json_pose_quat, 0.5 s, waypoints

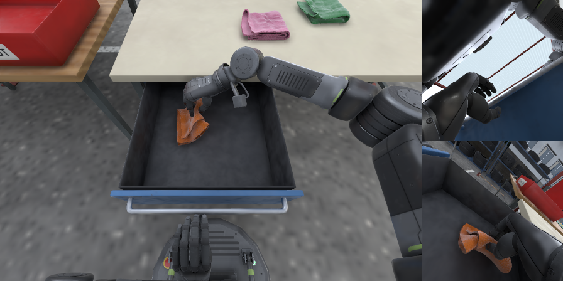R 550 55 720, 0 21 -98, 0 98 21, 4, tips 15 33 125, 22 53 126, 3 50 127, -12 48 122, -28 49 109. L 230 21 738, 98 0 17, 17 0 -98, 35, tips 15 -22 124, 21 -72 126, 4 -72 125, -13 -73 122, -28 -74 109. Base. Head 0 45. Camera 215 0 1151, 47 0 -88, 0 -100 0
{"right": {"position": [0.550, 0.055, 0.720], "rotation": [0.001, 0.000, -0.994, -0.105], "gripper": 0.004, "thumb": [0.015, 0.033, 0.125], "index": [0.022, 0.053, 0.126], "middle": [0.003, 0.050, 0.127], "ring": [-0.012, 0.048, 0.122], "little": [-0.028, 0.049, 0.109]}, "left": {"position": [0.230, 0.021, 0.738], "rotation": [0.540, -0.455, 0.455, -0.543], "gripper": 0.035, "thumb": [0.015, -0.022, 0.124], "index": [0.021, -0.072, 0.126], "middle": [0.004, -0.072, 0.125], "ring": [-0.013, -0.073, 0.122], "little": [-0.028, -0.074, 0.109]}, "base": [0.000, 0.000, 0.000], "head": [0.000, 0.786]}

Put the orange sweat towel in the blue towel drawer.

{"right": {"position": [0.554, -0.020, 0.676], "rotation": [0.002, 0.000, -0.997, -0.083], "gripper": 0.000, "thumb": [0.022, 0.079, 0.099], "index": [0.018, 0.024, 0.111], "middle": [0.006, 0.034, 0.117], "ring": [-0.013, 0.047, 0.121], "little": [-0.028, 0.050, 0.109]}, "left": {"rotation": [0.540, -0.454, 0.455, -0.543], "thumb": [0.015, -0.023, 0.124], "index": [0.022, -0.072, 0.126]}}
